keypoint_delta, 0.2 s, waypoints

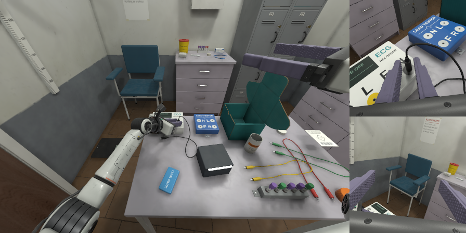R 229 86 345, -54 7 84, 84 -5 54, 128. L 15 472 511, 54 53 66, 77 0 -63, 24. Base. Camera 552, 0 65 76, 100 0 0

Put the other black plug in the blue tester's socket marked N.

R494503504500510498500523499 L491489491500502498500502498 B500500500
